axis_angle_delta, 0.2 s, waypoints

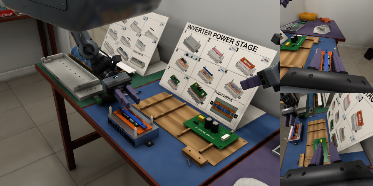R 462 -166 207, 12 76 -64, 99 -16 0, 22. L 249 127 112, -18 -95 -26, -98 20 -5, 31. Base. Camera -281 -431 601, 62 60 -51, 70 -72 -1

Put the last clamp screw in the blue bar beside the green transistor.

right position: 0.0 -0.1 0.0; rotation: -0.99 0.10 0.02 0.2
left position: -0.4 -5.7 -0.8; rotation: 0.86 -0.43 -0.28 14.3
base: 0.0 0.0 0.0
